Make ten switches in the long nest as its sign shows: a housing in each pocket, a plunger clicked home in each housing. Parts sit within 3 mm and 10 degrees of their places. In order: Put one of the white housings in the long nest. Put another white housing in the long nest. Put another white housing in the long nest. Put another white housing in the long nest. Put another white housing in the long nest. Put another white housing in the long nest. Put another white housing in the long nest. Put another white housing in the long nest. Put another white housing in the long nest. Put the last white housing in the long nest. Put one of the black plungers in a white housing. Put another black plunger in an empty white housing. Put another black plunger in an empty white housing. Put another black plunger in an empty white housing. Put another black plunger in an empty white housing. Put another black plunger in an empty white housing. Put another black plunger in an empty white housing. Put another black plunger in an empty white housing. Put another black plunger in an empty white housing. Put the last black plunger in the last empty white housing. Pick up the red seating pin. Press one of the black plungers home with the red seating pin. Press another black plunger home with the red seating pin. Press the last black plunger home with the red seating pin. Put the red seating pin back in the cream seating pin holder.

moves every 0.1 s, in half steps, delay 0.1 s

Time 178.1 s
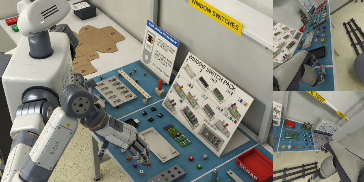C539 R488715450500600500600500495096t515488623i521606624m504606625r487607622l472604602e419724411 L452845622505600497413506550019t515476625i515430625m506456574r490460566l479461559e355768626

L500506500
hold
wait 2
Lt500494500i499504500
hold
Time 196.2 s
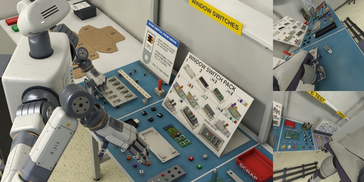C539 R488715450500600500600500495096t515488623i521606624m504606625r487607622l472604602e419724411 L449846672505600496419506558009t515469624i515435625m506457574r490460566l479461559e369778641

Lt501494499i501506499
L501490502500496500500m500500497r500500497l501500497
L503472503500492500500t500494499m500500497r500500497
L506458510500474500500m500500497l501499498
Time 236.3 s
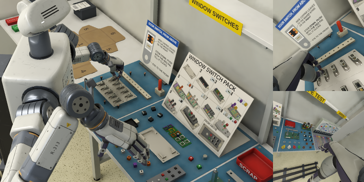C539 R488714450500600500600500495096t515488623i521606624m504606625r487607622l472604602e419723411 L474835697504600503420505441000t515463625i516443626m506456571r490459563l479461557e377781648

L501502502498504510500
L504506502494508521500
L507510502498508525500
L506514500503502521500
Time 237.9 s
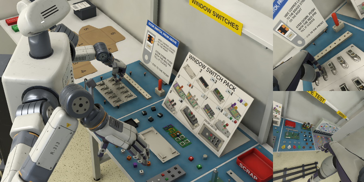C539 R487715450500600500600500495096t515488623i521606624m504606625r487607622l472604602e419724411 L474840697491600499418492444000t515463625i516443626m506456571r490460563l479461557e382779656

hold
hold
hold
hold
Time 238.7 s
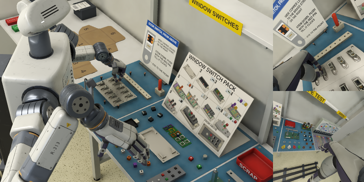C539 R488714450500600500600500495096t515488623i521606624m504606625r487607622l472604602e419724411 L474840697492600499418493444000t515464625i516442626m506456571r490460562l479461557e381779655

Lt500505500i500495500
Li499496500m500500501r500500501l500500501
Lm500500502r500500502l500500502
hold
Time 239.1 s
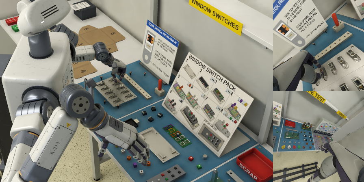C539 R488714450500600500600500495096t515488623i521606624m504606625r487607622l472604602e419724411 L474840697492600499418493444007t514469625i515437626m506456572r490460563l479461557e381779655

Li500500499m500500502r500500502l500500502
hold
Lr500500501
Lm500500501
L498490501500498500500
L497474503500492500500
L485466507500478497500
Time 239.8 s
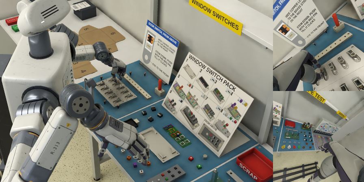C539 R488714450500600500600500495096t515488623i521606624m504606625r487607622l472604602e419724411 L474839697492600499418493443007t515469625i515438625m507456574r490460565l478461559e381779655

L472472514502454496500
L455486521503430495500
L447494528505414493500
L441500530508406493500
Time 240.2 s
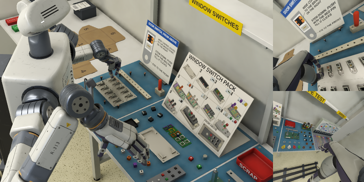C539 R487714450500600500600500495096t515488623i521606624m504606625r487607622l472604602e419724411 L469834700495600498437496423007t515469625i515438625m507456574r490460565l478461559e380784648

L440500531509400495500e545562429
L440504531509400498500
L443510529510406499500e554540471
L452520524508420501500e542522493
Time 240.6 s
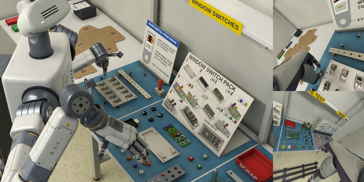C539 R488715450500600500600500495096t515488623i521606624m504606625r487607622l472604602e419724411 L456834706500600502505502400007t515469625i515438625m507456574r490460565l478461559e388796634

L465526517507442502500e530512501
L481522511504466502500
L491512505
hold
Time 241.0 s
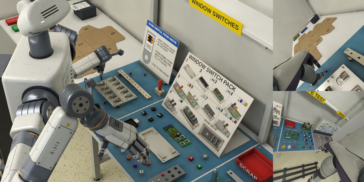C539 R487714450500600500600500495096t515488623i521606624m504606625r487607622l472604602e419724411 L450838709498600506540506409007t515469625i515438625m507456574r490460565l478461559e395800632

L500500500
hold
L500502500
L505510503
L508518503
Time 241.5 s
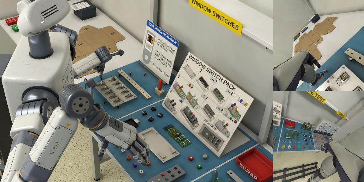C539 R487714450500600500600500495096t515488623i521606624m504606625r487607622l472604602e419724411 L450839709498600506540506409007t515469625i515438625m507456574r490460565l478461559e395800632

L508522503
L504522502
L503518500
L501512502
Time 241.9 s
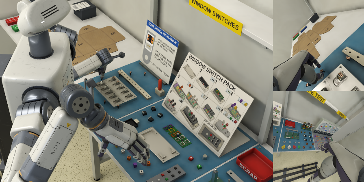C539 R488715450500600500600500495096t515488623i521606624m504606625r487607622l472604602e419724411 L451842710498600506540506409007t515469625i515438625m507456574r490460565l478461559e397800632

hold
L500502500
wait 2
Lt500494500i500503501
hold
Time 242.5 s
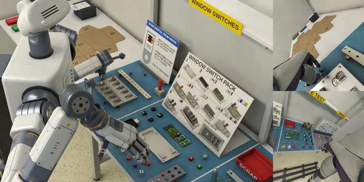C539 R488714450500600500600500495096t515488623i521606624m504606625r487607622l472604602e419724411 L451844710498600506540506409007t515469625i515438625m507456574r490460565l478461559e397801631

Lt500494499i500504500
Lt501494500i501507500
Lt500495500
Lt500499499i500503499
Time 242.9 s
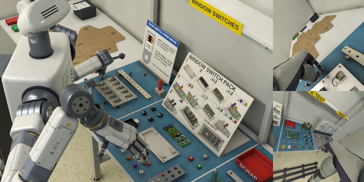C539 R488714450500600500600500495096t515488623i521606624m504606625r487607622l472604602e419724411 L451844710498600506540506409000t515463625i516442626m507456574r490460565l478461559e397801631

Lt501498498i501503498m500500498r500500499l501500499
Lm500500497r500500498l501500498
L502492499500502500500t501497499
L505476496500506500500i500502499m500501498r500500498
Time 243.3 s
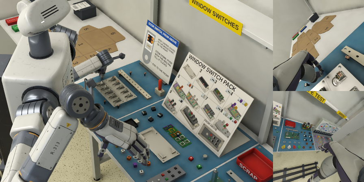C539 R488714450500600500600500495096t515488623i521606624m504606625r487607622l472604602e419724411 L451844710498600506540506409000t515463624i516443626m507456572r490460564l479461558e397801631

L513456491500520500500
L527440479500538500500e462480517
L542444466500558500500e447470522
L553464457500574500500e440462523
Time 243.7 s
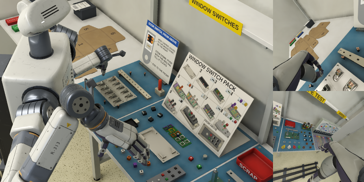C539 R488715450500600500600500495096t515488623i521606624m504606625r487607622l472604602e419724411 L455835707499600506523506403000t515463624i516442625m507457571r491460563l479461557e393799633

L559486452500584500500e440456526
L563498450499586498500e445452534
L564500449499588498500e453444549
L563502450499588498500
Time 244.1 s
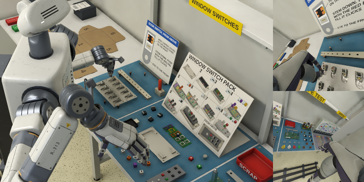C539 R487715450500600500600500495096t515488623i521606624m504606625r487607622l472604602e419724411 L465832699501600506475507403000t515463624i516442625m507457571r491460563l479461557e382791638

L557504456499580498500
L549508462499568498500
L533512474499548498500
L518516487499526498500
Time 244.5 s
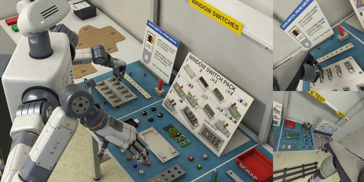C539 R487714450500600500600500495096t515488623i521606624m504606625r487607622l472604602e419723411 L477832690504600504428506431000t515463624i516442625m507457571r491460563l479461557e377779651

L508514493499512498500
hold
hold
hold
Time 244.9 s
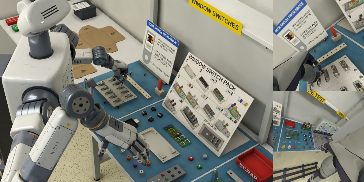C539 R488714450500600500600500495096t515488623i521606624m504606625r487607622l472604602e419724411 L480835688505600503420506440000t515463624i516442625m507457571r491460563l479461557e377777654

L500504500498502510500
L502510499497506518500
L506512498500506521500
L506514498503502519500
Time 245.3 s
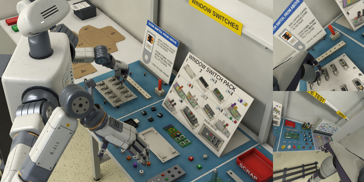C539 R487714450500600500600500495096t515488623i521606624m504606625r487607622l472604602e419723411 L479836688498600502418499442000t515463624i516442625m507457571r491460563l479461557e379775657

L504516499509500519500
L501518502509500519500
L501514502505500514500
L500508500
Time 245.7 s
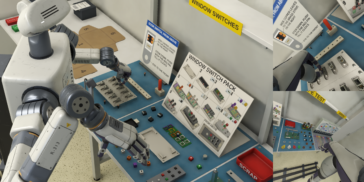C539 R488715450500600500600500495096t515488623i521606624m504606625r487607622l472604602e419723411 L480839688486599506419492443000t515463624i516442625m507457571r491460563l479461557e385776661

L502506499500500497500
L502504499498500489500
L500502500494500487500
L497500503490500485500
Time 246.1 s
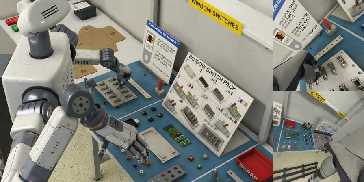C539 R488714450500600500600500495096t515488623i521606624m504606625r487607622l472604602e419723411 L480840688487599506419492442000t515463624i516442625m507457571r491460563l479461557e385777661

L497500503491500489500
L498500501493500492500
hold
hold
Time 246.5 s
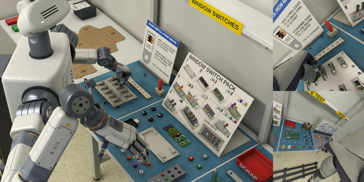C539 R487714450500600500600500495096t515488623i521606624m504606625r487607622l472604602e419724411 L480840688495600500418496443000t515463624i516442625m507457571r491460563l479461557e382776659

hold
Lt499499500i500501500
Lt500501500i500501500
Lt500502500i500498500
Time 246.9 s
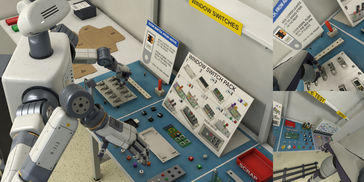C539 R488715450500600500600500495096t515488623i521606624m504606625r487607622l472604602e419724411 L480840688495600500418496443000t515463624i516442626m507457571r491460563l479461557e382776659

Lt500504500i499496500
Lt500504500i499495500
Lt500504500i499497500m500500501r500500501l500500501
Lm500500502r500500502
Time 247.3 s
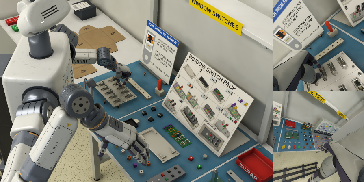C539 R488714450500600500600500495096t515488623i521606624m504606625r487607622l472604602e419723411 L480840688495600500418496443005t515467624i515438625m507457571r491460563l479461557e382776659

Li500499500l500500502
Lm500500502r500500502
hold
L496490501500498500500
L491474502500494500500e490488504
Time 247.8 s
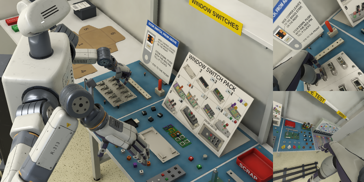C539 R488714450500600500600500495096t515488623i521606624m504606625r487607622l472604602e419723411 L480840688495600500418496443007t515469624i515437625m507457573r491460566l479461559e382776659

L474466507500478500500
L448472513500456497500
L421486519503434495500
L398494523505416493500
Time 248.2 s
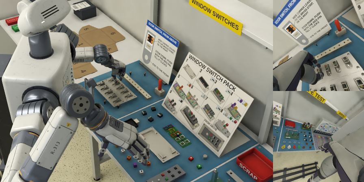C539 R488714450500600500600500495096t515488623i521606624m504606625r487607622l472604602e419724411 L473835690496600499431497427007t515469624i515437625m507457574r491460566l479461559e378776655

L388498523506406495500e477550385
L385500526506404498500e486536408
L390504526507406499500e490516445
L393512527507410499500e492506473
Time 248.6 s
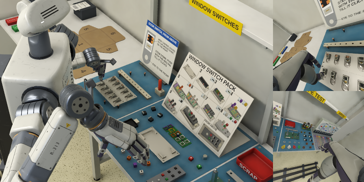C539 R487714449500600500600500495096t515488623i521606624m504606625r487607622l472604602e419723411 L454834694500600501480501402007t515469624i515437625m507457574r491460566l479461559e373785634

L411518522506422500500e498504486
L434524515504444502500e502500499
L463522509504468502500e501496507
L486514505501486502500e499496508
